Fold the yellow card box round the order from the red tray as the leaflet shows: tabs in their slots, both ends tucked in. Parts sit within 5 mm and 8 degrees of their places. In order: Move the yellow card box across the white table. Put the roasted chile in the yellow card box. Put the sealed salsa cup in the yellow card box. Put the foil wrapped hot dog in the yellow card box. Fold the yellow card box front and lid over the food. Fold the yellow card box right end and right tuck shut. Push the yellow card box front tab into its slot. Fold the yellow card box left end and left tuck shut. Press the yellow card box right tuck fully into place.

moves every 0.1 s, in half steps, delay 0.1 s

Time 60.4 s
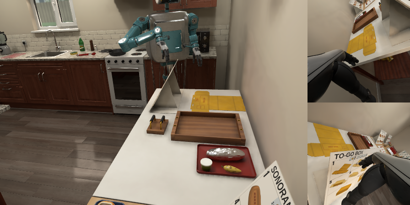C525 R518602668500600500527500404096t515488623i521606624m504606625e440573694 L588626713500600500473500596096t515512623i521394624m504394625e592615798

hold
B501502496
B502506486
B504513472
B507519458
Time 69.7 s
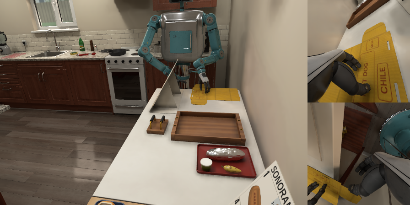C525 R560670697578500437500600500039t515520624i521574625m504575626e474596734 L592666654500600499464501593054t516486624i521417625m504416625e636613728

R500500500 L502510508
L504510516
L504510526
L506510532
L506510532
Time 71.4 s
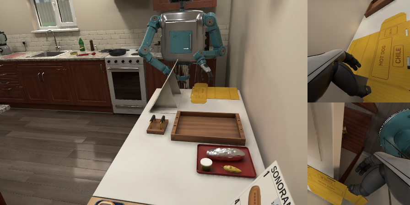C525 R560670697578500437500600500039t515520624i521574625m504575626e474596734 L604655686502600496443504582060t515491624i521416625m505416625e647610754

L533504601502470501500e513466579
L528504596505472503500e511466571
L521502577505478505500
L511502553505486505500
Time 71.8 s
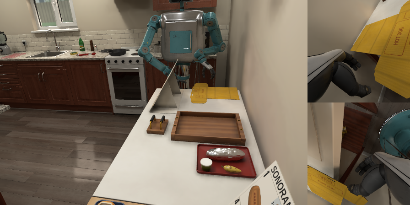C525 R560670697578500437500600500039t515520624i521574625m504575626e474596734 L612656707502600498427503568060t515491624i521416625m505416625e651603770

L505500528
hold
hold
hold
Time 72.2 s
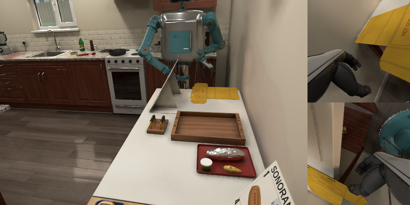C525 R560670697578500437500600500039t515520624i521574625m504575626e474596734 L614656714500600500422500563060t515491624i521416625m505416625e652600776

hold
R517500487
R536498472
R548498461500502500500
R552498460e543512491
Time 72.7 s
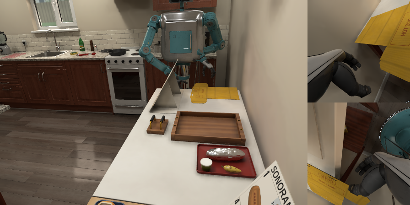C525 R563670695578500437500600500039t515520624i521574625m504575626e477596732 L614656714500600500422500563060t515491624i521416625m505416625e652600776

R549498463e539516501
R543500467e537514501 L500500500
R538500470
R533500475
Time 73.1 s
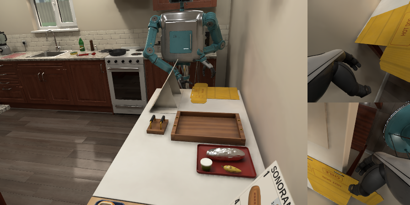C525 R574670685577500437500600500040t515520624i521574625m504575626e487599730 L614656714500600500422500563060t515491624i521416625m505416625e652600775

R530500478
R524500482
R516500488
hold
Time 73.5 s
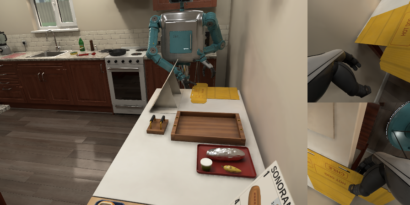C525 R580670681577500437500600500040t515520624i521574625m504575626e493599728 L614656714500600500422500563060t515491624i521416625m505416625e652600775

hold
R498500500t500503500i500497500m500496499
Rt500505500i500495500m500494499
Ri500495500m500494500
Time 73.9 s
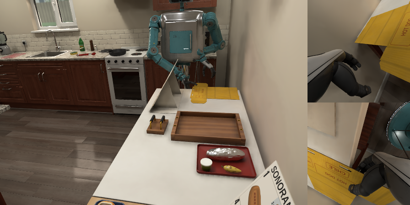C525 R580670681577500437500600500038t515520624i521573625m504574626e493599728 L614656714500600500422500563060t515491624i521416625m505416625e652600775

Rt500504500i500495500m500495500
Rt500503500i500495500m500495500
Rt500503500i500495500m500495500
Rt500504500i500494500m500495500
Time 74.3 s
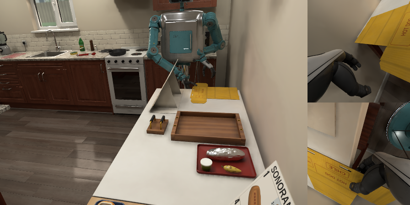C525 R580670681577500437500600500025t515526624i521566626m504565625e493599728 L614656714500600500422500563060t515491624i521416625m505416625e652600775

Rt500504500i500494500m500495500
Rt500504500i500494500m500495500
Rt500504500i500494500m500495500
Rt500504500i500494500m500495500
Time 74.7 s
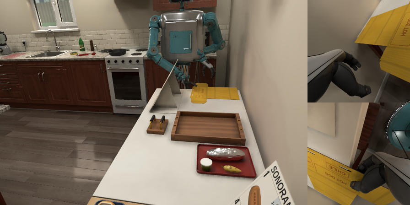C525 R580670681577500437500600500015t515530624i521559626m504560625e493599728 L614656714500600500422500563060t515491624i521416625m505416625e652600775

Rt500504500i500494500m500495500
Rt500504500i500494500m500495500
Rt500504500m500495500
Rt500505500
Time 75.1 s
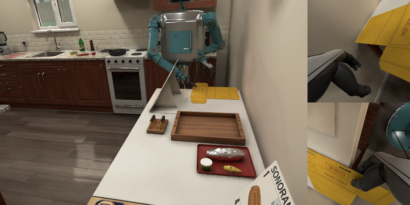C525 R580670681577500437500600500002t515535624i521552626m504553626e493599728 L614656714500600500422500563060t515491624i521416625m505416625e652600775

Rt500505500
Rt501510497i499491497m500497498
Rt502520491i498483492m500492495
Rt503529486i497478489m501489494
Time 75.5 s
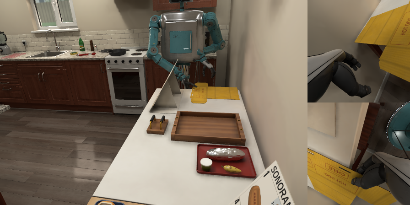C525 R580670681577500437500600500000t516538625i521551626m504551626e493599728 L614656714500600500422500563060t515491624i521416625m505416625e652600775

R500498500t503529486m501491495
R500486500497500497500t504532485m501490495
R500472500494500493500i497480490
R500464502494500493500
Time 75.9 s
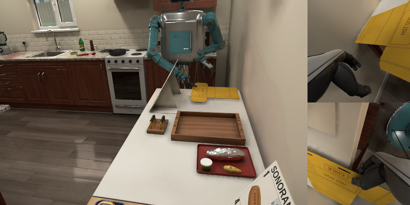C525 R580668681577498437501600499000t516538624i522548625m506549625e491599728 L614656714500600500422500563060t515491624i521416625m505416625e652600775

R500458500494500493500
R502450500494500493500
R501442498494500493500
R501438498497500495500
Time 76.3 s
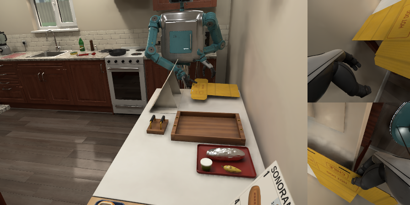C525 R580658681577492437506600495000t516538624i521548625m507549625e486595726 L614656714500600500422500563060t515491624i521416625m505416625e652600775

R501436498497500495500
R501436498497500495500
R501436498497500495500
R504436499497500495500
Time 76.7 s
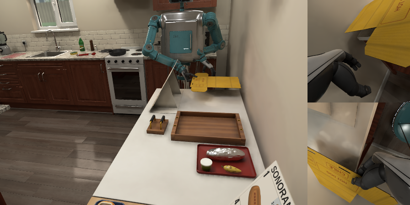C525 R581644680577488437509599493000t516538624i521548625m507549625e482589722 L614656714500600500422500563060t515491624i521416625m505416625e652600775

R501438498495500497500
R501444498495500497500
R501454498497500497500
R502472500
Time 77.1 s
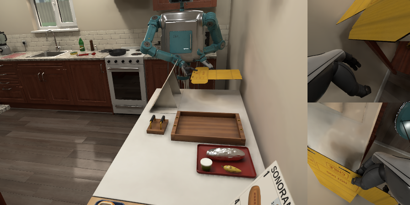C525 R581632680576485437511599490000t516538624i521548625m507549625e479583718 L614656714500600500422500563060t515491624i521416625m505416625e652600775

hold
hold
hold
R501472494
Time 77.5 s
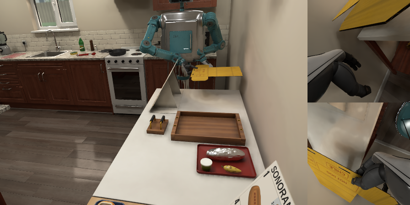C525 R581629680576485437512599490000t516538624i521548625m507549625e479583718 L614656714500600500422500563060t515491624i521416625m505416625e652600775

R499444488
R497422480
R497414478
R496410476500502498500
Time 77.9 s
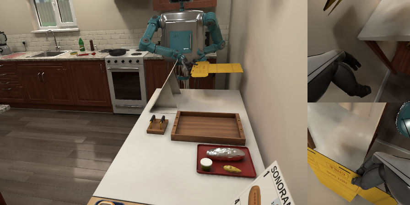C525 R581617677576485437512599490000t516538624i521548625m507549625e477572712 L614656714500600500422500563060t515491624i521416625m505416625e652600775

R493412473
R488414470498502500500
R485414465498502500500t505532484i498481490
R484420459
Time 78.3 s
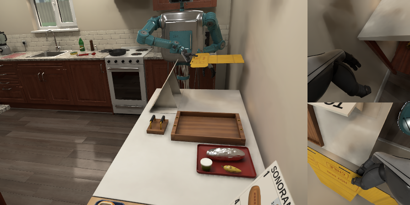C525 R578598671575484436511599490000t516538624i521548625m507549625e474556707 L614656714500600500422500563060t515491624i521416625m505416625e652600775

R480424451500502498500
R476430444
R473436443
R478446452
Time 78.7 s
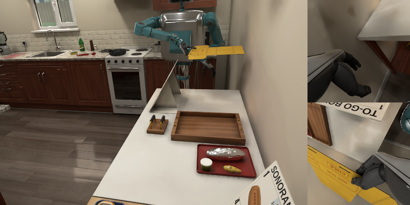C525 R574583661574484435512599489000t517538624i521549625m507549625e471540707 L614656714500600500422500563060t515491624i521416625m505416625e652600775

R483460463
R491478480
hold
hold
